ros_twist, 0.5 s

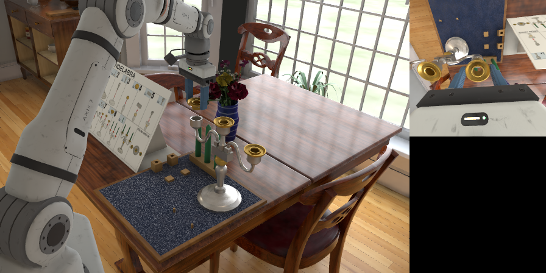R 536 411 295, 0 0 -100, -27 96 0, 56. Base. Camera 109 -573 787, 37 79 -49, 91 -41 3

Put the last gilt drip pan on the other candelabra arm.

twist: {linear: {x: 0.000, y: 0.002, z: -0.059}, angular: {x: -0.07, y: -0.01, z: 0.00}}
gripper: {position: 0.046}
cmd_vel: {linear: {x: 0.000, y: 0.000}, angular: {z: 0.000}}
